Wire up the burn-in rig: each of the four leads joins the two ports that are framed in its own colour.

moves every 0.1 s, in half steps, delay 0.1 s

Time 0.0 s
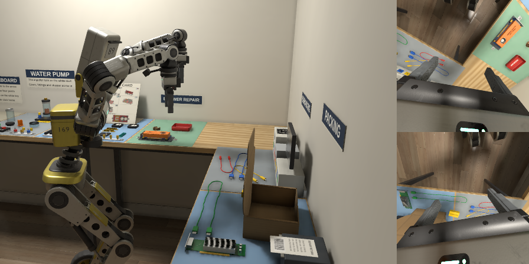C516 R466572585500600500480500598110e413535539 L470556683500600500480500598110e405527703

hold
R500496500 L500496500
R500484500e500484500 L500484500e500484500
R500468500e500466500 L500468500e500466500
R500456500e500456500 L500456500e500458498
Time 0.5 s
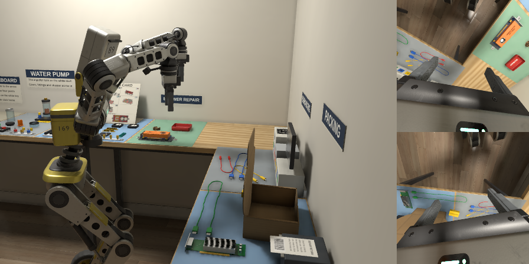C516 R466569585500600500480500598110e413534539 L470553683500600500480500598110e405526703

R500448500e500456504 L500448500e504460494
R500452500e500458502 L500454500e504462496
R500462500e500460500 L500462500e500462500
R500462500e500462500 L500462500e500462502
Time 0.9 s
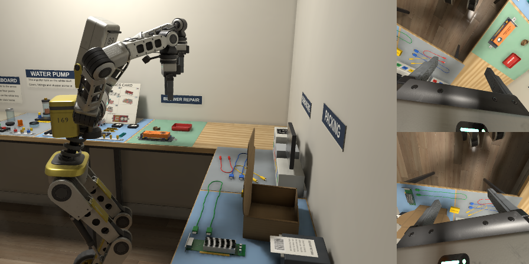C516 R466558585500600500480500598110e413524540 L470543683500600500480500598110e406517702

R500460500e500460500 L500460500e500460500
R500460500e500460500 L500460500e500460500
R500464500e500462498 L500462500e500460502
R500470500e500464496 L500468500e498458504
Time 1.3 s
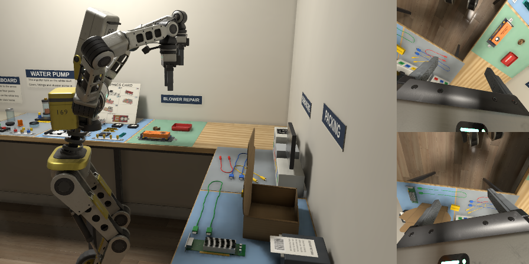C516 R466549585500600500480500598110e413515540 L470534683500600500480500598110e406508702

R500482500e500472496 L500482500e496464506
hold
hold
hold
